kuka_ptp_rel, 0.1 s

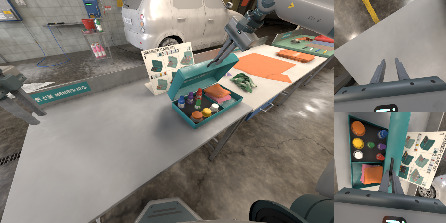R joints 120 56 -99 95 -79 76 -75, 687 -333 1131, 44 21 -88, 79 38 48, 10. L joints 124 72 -104 116 107 -102 -40, 468 434 1042, 0 0 -100, 99 10 0, 34. Torso joints 621. Base. Head -7 45. Camera 136 -9 1349, 70 -9 -71, -12 -99 0

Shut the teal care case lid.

R: PTP_REL {A1 -0.17, A2 1.94, A3 0.16, A4 2.32, A5 -0.53, A6 -0.58, A7 0.54}
R: GRIP(7.3)
